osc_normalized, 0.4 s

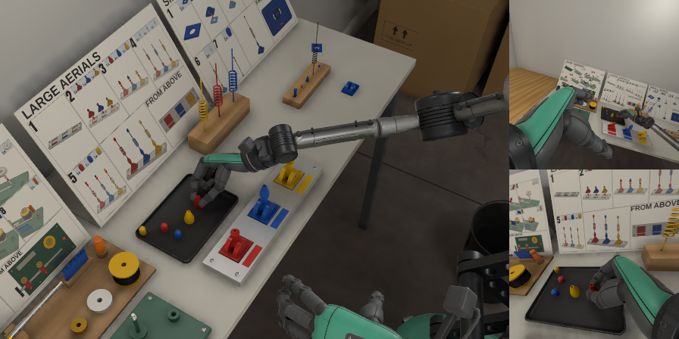R 710 -125 29, 35 62 -70, 87 -50 0, 1, tips 15 36 124, 15 61 126, 7 44 74, -10 40 66, -22 40 59. L 408 246 371, 21 -80 -57, -98 -14 -17, 96, tips 15 12 123, 21 -106 124, 4 -106 125, -13 -107 122, -28 -104 102. Base. Camera 423 661 1081, 13 -64 -76, -98 -20 0

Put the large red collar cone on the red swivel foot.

[0.001, 0.001, 0.027, 0.000, 0.000, 0.000, 1.00, 0.006, 0.053, -0.024, 0.010, -0.052, -0.019, 0.000, 0.001, -0.029, 0.000, 0.000, -0.029, 0.001, 0.000, -0.022, 0.000, 0.000, 0.000, 0.000, 0.000, 0.000, -1.00, 0.000, 0.000, 0.000, 0.000, 0.000, 0.000, 0.000, 0.000, 0.000, 0.000, 0.000, 0.000, 0.000, 0.000, 0.000, 0.000, 0.000, 0.000]
